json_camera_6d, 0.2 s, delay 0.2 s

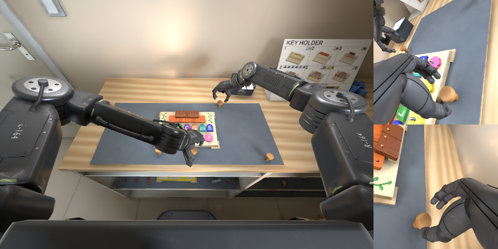R 173 -133 721, 0 59 81, -86 -41 30, 41, tips 13 12 105, 20 66 105, 5 66 105, -8 34 56, -18 33 50. L 29 92 561, 0 58 81, -71 57 -41, 46, tips 12 -10 105, 20 -68 105, 5 -69 105, -9 -34 56, -18 -33 50. Base. Head 0 54. Camera 572, 0 -59 -81
{"right": {"position": [0.173, -0.133, 0.721], "rotation": [-0.502, 0.702, -0.506, -0.865, -0.405, 0.296], "gripper": 0.041, "thumb": [0.013, 0.012, 0.105], "index": [0.020, 0.066, 0.105], "middle": [0.005, 0.066, 0.105], "ring": [-0.008, 0.034, 0.056], "little": [-0.018, 0.033, 0.050]}, "left": {"position": [0.029, 0.092, 0.561], "rotation": [0.702, 0.580, -0.413, -0.712, 0.569, -0.411], "gripper": 0.046, "thumb": [0.012, -0.010, 0.105], "index": [0.020, -0.068, 0.105], "middle": [0.005, -0.069, 0.105], "ring": [-0.009, -0.034, 0.056], "little": [-0.018, -0.033, 0.050]}, "base": [0.000, 0.000, 0.000], "head": [0.001, 0.941]}

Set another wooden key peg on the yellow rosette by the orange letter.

{"right": {"position": [0.176, -0.119, 0.741], "rotation": [-0.502, 0.702, -0.505, -0.865, -0.405, 0.296], "gripper": 0.041, "thumb": [0.013, 0.013, 0.105], "index": [0.020, 0.066, 0.105], "middle": [0.005, 0.066, 0.105], "ring": [-0.008, 0.034, 0.056], "little": [-0.018, 0.033, 0.050]}, "left": {"position": [0.030, 0.106, 0.578], "rotation": [0.702, 0.580, -0.413, -0.712, 0.570, -0.411], "gripper": 0.031, "thumb": [0.013, -0.017, 0.104], "index": [0.020, -0.064, 0.105], "middle": [0.005, -0.064, 0.105], "ring": [-0.008, -0.034, 0.055], "little": [-0.018, -0.033, 0.049]}, "base": [0.000, 0.000, 0.000], "head": [0.002, 0.941]}
